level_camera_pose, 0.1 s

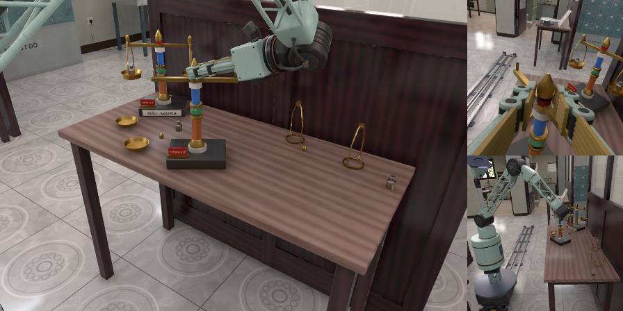R -89 316 1012, -78 34 52, 56 0 83, 31. Base. Camera 1365, 1 50 86, 100 -2 0
R478579503422534552556500583031 B500500500

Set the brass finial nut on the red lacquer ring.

R478579503422534552556500583044
